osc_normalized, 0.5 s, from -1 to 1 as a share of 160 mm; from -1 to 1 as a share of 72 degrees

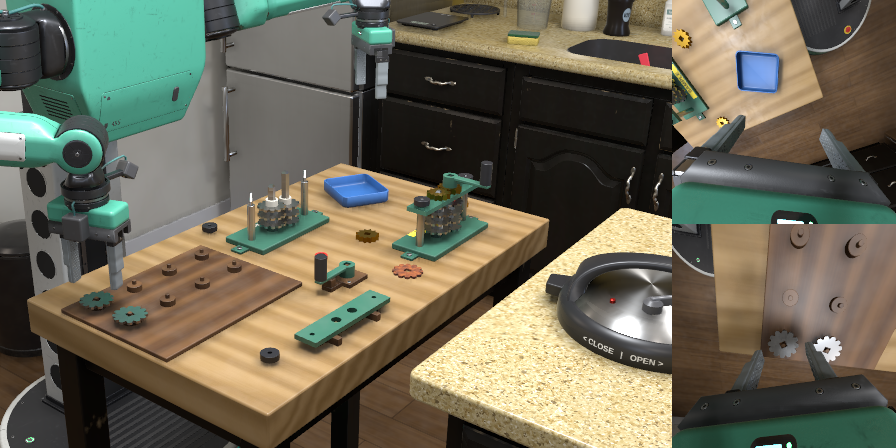R 446 -398 60, 1 1 -100, 95 31 1, 61. L 436 328 203, 1 -1 -100, -82 58 -2, 110. Base. Camera 1488 -1197 699, -55 74 -40, 80 60 1

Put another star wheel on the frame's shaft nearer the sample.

[-0.006, 0.006, -0.182, 0.000, 0.000, 0.000, -0.11, 0.000, 0.000, 0.000, 0.000, 0.000, 0.000, -1.00, 0.000, 0.000, 0.000]
